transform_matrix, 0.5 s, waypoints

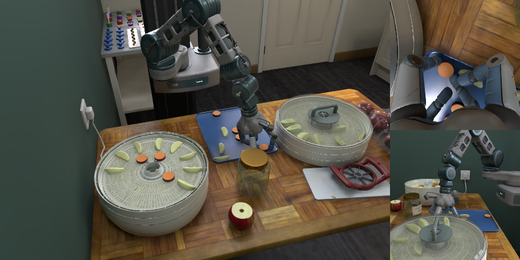R 519 241 9, 8 19 -98, -35 -91 -21, 31, tips 0 -53 157, 21 0 125, 0 -4 147, -21 0 125. Base. Camera 1352 -114 772, -79 12 -60, 18 98 -5
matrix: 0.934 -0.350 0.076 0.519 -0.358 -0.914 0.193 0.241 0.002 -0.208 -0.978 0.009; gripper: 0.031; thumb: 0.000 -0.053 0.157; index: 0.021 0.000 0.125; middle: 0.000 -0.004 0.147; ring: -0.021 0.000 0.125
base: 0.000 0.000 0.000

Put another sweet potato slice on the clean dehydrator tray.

matrix: 0.932 -0.355 0.076 0.519 -0.363 -0.912 0.192 0.241 0.001 -0.206 -0.979 0.017; gripper: 0.016; thumb: 0.000 -0.049 0.157; index: 0.020 0.000 0.124; middle: 0.000 -0.005 0.147; ring: -0.020 0.000 0.124
